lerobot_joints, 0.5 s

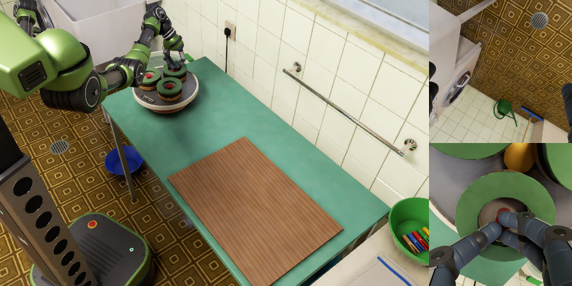R joints -21 55 46 -41 -101 -94, 733 -47 978, 0 0 -100, -28 96 0, 0, tips 0 -8 144, 12 7 145, -12 7 145. L joints 41 36 77 -30 -114 -46, 532 686 953, 33 34 -88, -94 6 -33, 126, tips 0 75 145, 12 -74 147, -12 -74 147. Torso joints 614. Base. Camera -372 -949 1981, 58 36 -73, 53 -85 0
{"right_j1.pos": -21.0, "right_j2.pos": 55.2, "right_j3.pos": 46.1, "right_j4.pos": -41.0, "right_j5.pos": -101.3, "right_j6.pos": -93.6, "right_grip.pos": 0, "right_thumb_x.pos": 0.0, "right_thumb_y.pos": -7.6, "right_thumb_z.pos": 143.8, "right_index_x.pos": 11.5, "right_index_y.pos": 6.5, "right_index_z.pos": 145.3, "right_middle_x.pos": -11.5, "right_middle_y.pos": 6.8, "right_middle_z.pos": 145.5, "left_j1.pos": 41.0, "left_j2.pos": 36.3, "left_j3.pos": 76.6, "left_j4.pos": -29.9, "left_j5.pos": -113.8, "left_j6.pos": -46.0, "left_grip.pos": 100, "left_thumb_x.pos": 0.0, "left_thumb_y.pos": 75.2, "left_thumb_z.pos": 145.4, "left_index_x.pos": 11.5, "left_index_y.pos": -74.1, "left_index_z.pos": 146.5, "left_middle_x.pos": -11.5, "left_middle_y.pos": -74.1, "left_middle_z.pos": 146.5, "t1.pos": 613.9, "forward.pos": 0.0, "left.pos": 0.0, "turn_left.pos": 0.0}

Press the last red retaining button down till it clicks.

{"right_j1.pos": -20.9, "right_j2.pos": 55.1, "right_j3.pos": 45.3, "right_j4.pos": -40.9, "right_j5.pos": -100.6, "right_j6.pos": -93.0, "right_grip.pos": 3, "right_thumb_x.pos": 0.0, "right_thumb_y.pos": -10.5, "right_thumb_z.pos": 146.1, "right_index_x.pos": 11.5, "right_index_y.pos": 9.4, "right_index_z.pos": 146.3, "right_middle_x.pos": -11.5, "right_middle_y.pos": 9.9, "right_middle_z.pos": 146.4, "left_j1.pos": 41.0, "left_j2.pos": 36.3, "left_j3.pos": 76.6, "left_j4.pos": -29.9, "left_j5.pos": -113.8, "left_j6.pos": -46.0, "left_grip.pos": 100, "left_thumb_x.pos": 0.0, "left_thumb_y.pos": 75.2, "left_thumb_z.pos": 145.4, "left_index_x.pos": 11.5, "left_index_y.pos": -74.1, "left_index_z.pos": 146.5, "left_middle_x.pos": -11.5, "left_middle_y.pos": -74.1, "left_middle_z.pos": 146.5, "t1.pos": 613.9, "forward.pos": 0.0, "left.pos": 0.1, "turn_left.pos": 0.0}
